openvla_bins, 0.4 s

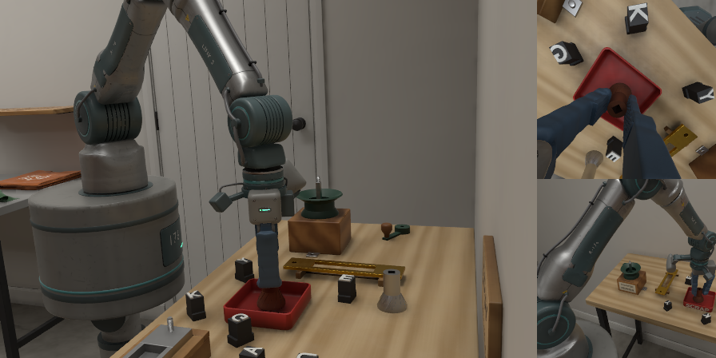R 1 154 860, 6 98 20, -1 -20 98, 25. Camera 1255, -6 -98 -20

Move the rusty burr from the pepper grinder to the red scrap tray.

128 132 129 129 128 128 108
